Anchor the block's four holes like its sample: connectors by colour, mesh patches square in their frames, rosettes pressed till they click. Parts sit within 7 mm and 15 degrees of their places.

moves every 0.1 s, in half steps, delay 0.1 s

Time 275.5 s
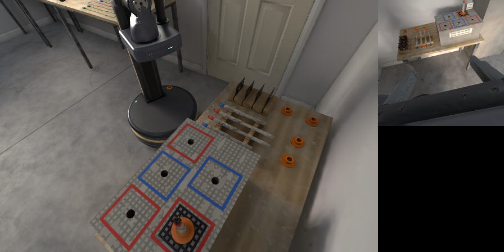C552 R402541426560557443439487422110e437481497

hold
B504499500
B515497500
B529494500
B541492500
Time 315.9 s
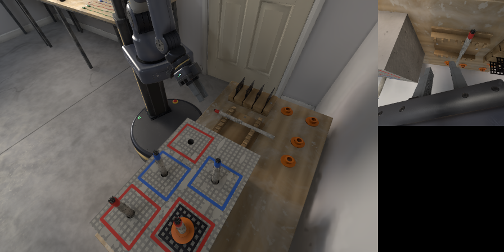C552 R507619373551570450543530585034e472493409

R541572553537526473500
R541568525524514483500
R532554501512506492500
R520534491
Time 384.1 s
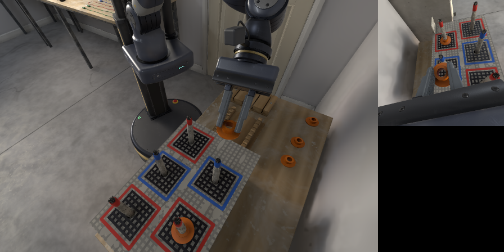C552 R513575303467566432410500544026e486501403

R473506451
R473510449
R479516461
R487516476
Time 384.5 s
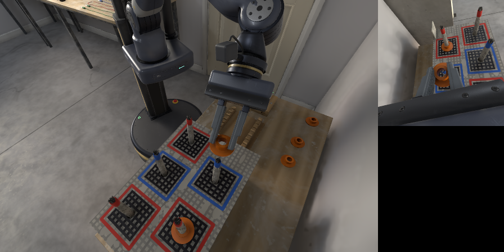C552 R508577293467566433410500544026e485505397

R492518490
R496524498
R498530502
R498536502
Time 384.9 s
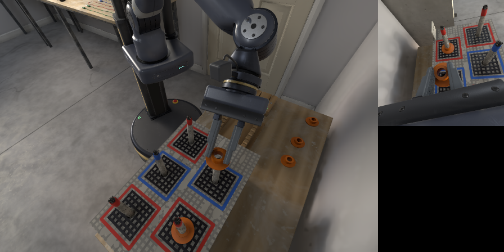C552 R507582289467566432410500544026e485508394

R498554502
R498572502
R500582500
R498580502
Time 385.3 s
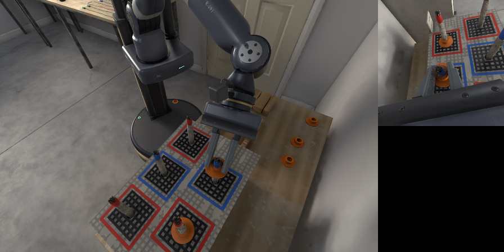C552 R507594289467566432410500544026e488512391

R498562502
R498540502
R498526502
R498518502
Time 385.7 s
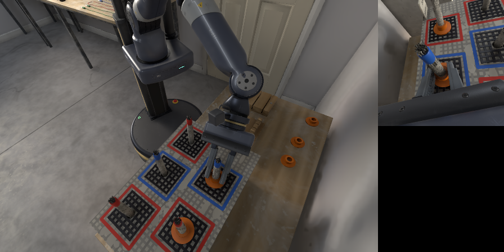C552 R507608289467566432410500544026e490519387

R498510500
R498510500
R498504500
R498500500
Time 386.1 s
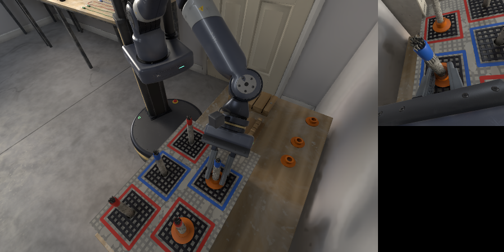C552 R507609289467565432410500544026e491520386

R498498500
hold
hold
R498498502500500500518
hold
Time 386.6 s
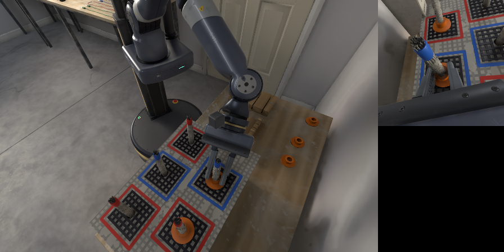C552 R507609289467566432410500544026e491519386

hold
hold
hold
hold
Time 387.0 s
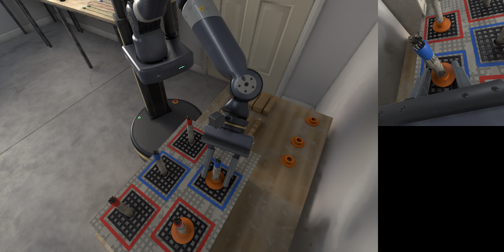C552 R507609289467566432410500544044e491519386

hold
R498498500
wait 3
R500492506
R504482512
R513454528
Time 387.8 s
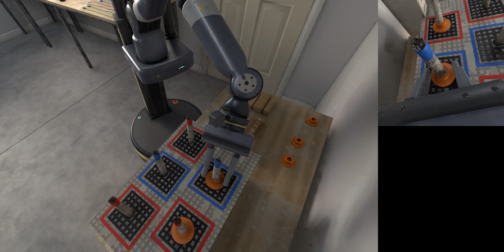C552 R507608290467566432410500544044e491519386

R523434543500496500500
R543436555502484500500
R562462558504470500500
R580492556504452500500
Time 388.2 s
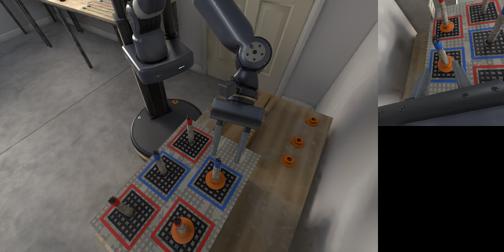C552 R515596300473566430407500536044e490510395

R589518552504440502500
R595534551502434504500
R593540548502432504500
R589544548502430502500
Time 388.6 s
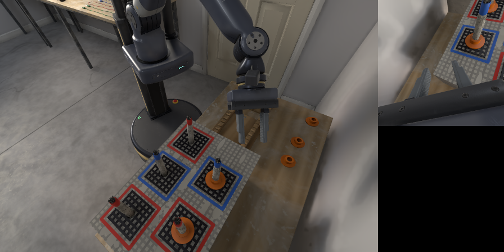C552 R535601311504568427400497491044e491505402

R587546548500428502500
R583548548500430500500
R583548552502428498500
R586550558502424496500
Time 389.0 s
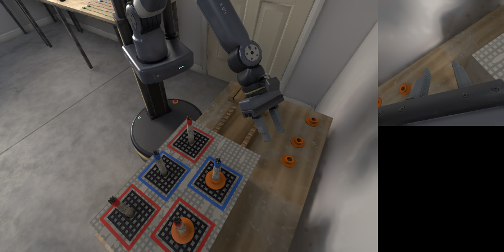C552 R555611321540569439419496441044e494508400

R590554564502420494500
R592562570502416492500
R588566568502422492500
R577570552502440492500
